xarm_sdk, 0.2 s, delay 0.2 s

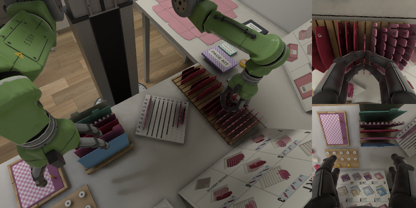R 453 -323 230, 0 0 -100, 0 100 0, 126, tips 18 -74 147, 18 74 147, -18 74 147, -18 -74 147. L 519 214 64, 3 -10 -99, 100 -1 3, 0, tips 18 7 146, 18 -5 145, -18 -5 146, -18 7 146. Base. Camera 643 -239 654, -41 31 -86, 56 83 4
right.set_servo_cartesian([452.8, -322.9, 229.7, 180.0, -0.1, 180.0])
right.set_gripper_position(850)
right.move_thumb(18.4, -73.8, 146.7)
right.move_index(18.4, 73.7, 146.7)
right.move_middle(-18.4, 73.7, 146.7)
right.move_ring(-18.4, -73.7, 146.7)
left.set_servo_cartesian([519.0, 214.4, 63.8, 178.5, 5.7, 89.5])
left.set_gripper_position(0)
left.move_thumb(18.5, 6.9, 146.1)
left.move_index(18.4, -5.5, 145.1)
left.move_middle(-18.4, -5.4, 146.3)
left.move_ring(-18.4, 7.0, 145.9)
base.move(0.0, 0.0, 0.0)

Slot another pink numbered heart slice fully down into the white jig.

right.set_servo_cartesian([452.8, -322.8, 229.7, 180.0, -0.2, 180.0])
left.set_servo_cartesian([517.8, 214.4, 72.5, 178.5, 5.8, 89.5])
left.move_thumb(18.4, -25.5, 123.5)
left.move_index(18.4, 36.5, 110.6)
left.move_middle(-18.4, 37.6, 109.8)
left.move_ring(-18.4, -35.5, 111.4)
